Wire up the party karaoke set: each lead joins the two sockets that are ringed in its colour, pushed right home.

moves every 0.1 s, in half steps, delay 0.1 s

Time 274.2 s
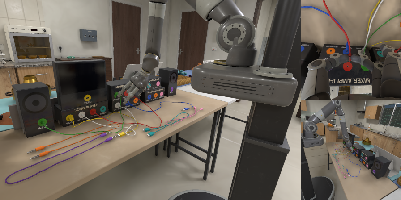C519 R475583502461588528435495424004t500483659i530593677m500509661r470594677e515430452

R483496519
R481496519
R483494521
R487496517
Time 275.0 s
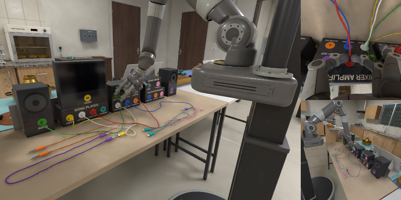C519 R470582509461588528435495424004t500483659i530593677m500509661r470594677e518431456

R496500504
R496500504
R496498502
R496498504
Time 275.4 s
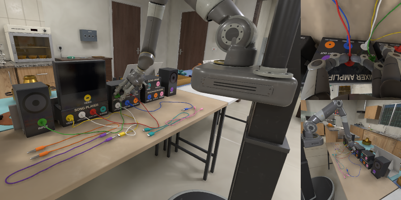C519 R469582510461588528435495424004t500483659i530593677m500509661r470594677e518431457

Rt500513492i500501499m500481487r500501499
R494500504t500515490m500477484
Rt500517489m500474481
R494500504t500519487m500472478
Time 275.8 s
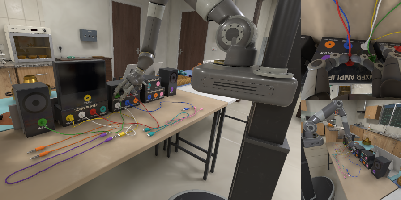C519 R468582510461588528435495424004t500483659i530594676m500509661r470594676e518431457

Rt500521485m500469475
Rt500523483m500466471
R496500504
R496498504
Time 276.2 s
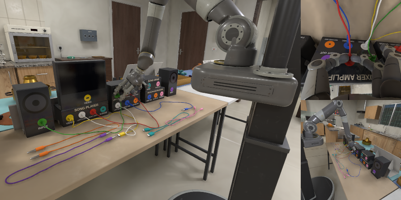C519 R468582510461588528435495424004t500483659i530594676m500509661r470594676e518431457

hold
hold
R496498506
R496498508
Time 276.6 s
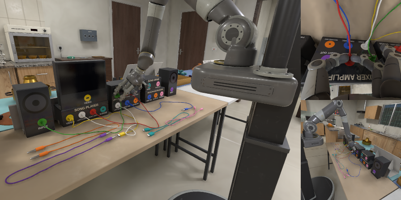C519 R468582510461588528435495424003t500483659i530594676m500509661r470594676e518431458

hold
R494496506
R494498504
R492498504
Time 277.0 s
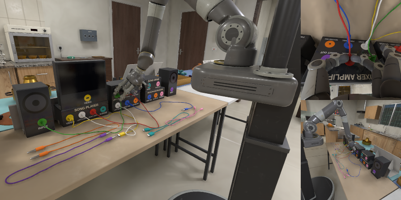C519 R468582510461588527435495424003t500483659i530594676m500509661r470595676e519431458

R492500504
hold
R496500504
R496500506
R496498504
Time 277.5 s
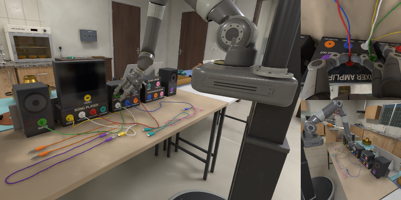C519 R468582510461588528435495424003t500483659i530594676m500509661r470595676e518431458

R496498502
hold
hold
R498498500t500513492m500481488
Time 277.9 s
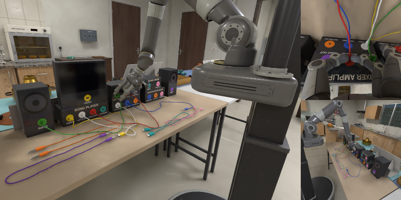C519 R468582510461588528435495424003t500483659i530594676m500509661r470595676e518431458

R500498500t500500499m500499500
Rt500498500m500501500
R500500500t500497500m500503500
R504504494502500502500t500495500m500504499
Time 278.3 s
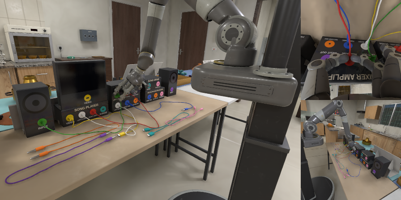C519 R468582510461588528435495424005t500482659i530594676m500510661r470594676e518431458

R505508488t500493500i500509496m500510500r500508496
R505512488504500502500t500498499i500519490m500508499r500517490
R506512494i500520488r500517490
R502508496502500500500t500502499i500516489m500501499r500515491
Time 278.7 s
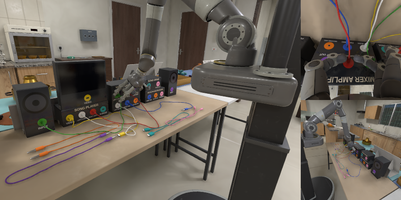C519 R469584508459587529436496424018t500477659i530607670m500518660r470605670e515432455

Ri500513490r500515490
Rr500511492
Rt500505500i500506495m500496500r500507494
Rm500495500
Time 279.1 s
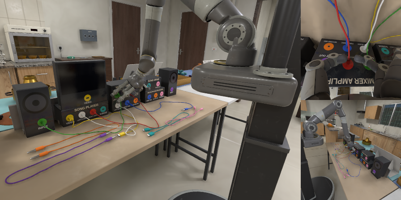C519 R469584508460586530436496424017t500479658i530623659m500519660r470622659e513433453

Rm500495500
Rt500504500m500495500
Rm500495500
Rt500504500m500495500
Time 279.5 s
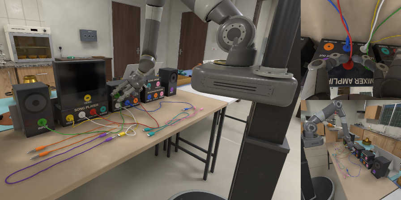C519 R469584508460586530436496424006t500483658i530624657m500512660r470624657e513433453

Rt500499500m500495500
Rt500508495i500497503m500488493r500497503
Rt500517489i500493506m500476482r500493506
Rt500523484m500468474r500493506
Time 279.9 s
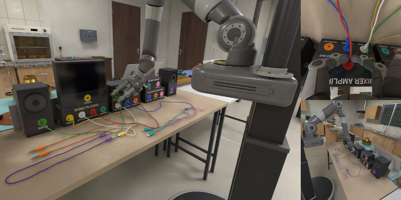C519 R469584508460586530435496424001t500484658i530623658m500508659r470623658e513433453

Ri500492506r500492506
R496498500t500522484i500492506m500470476r500492506
R494498502i500492506r500492506
R494498504i500492505m500470477r500492505
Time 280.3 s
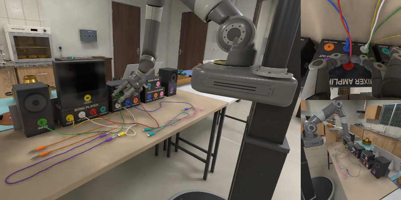C519 R469585508460587530435496424000t500485658i530613666m500507658r470613666e513433454

R494498508t500522485i500492505r500492505
R493498510i500492505r500492505
R489500511i500492505r500492505
R487500511
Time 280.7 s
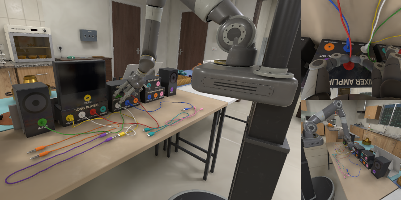C519 R469585509460587530435496424000t500486658i530604672m500507658r470604672e513434454

R483498511
R481494511
R479492513
R479492517
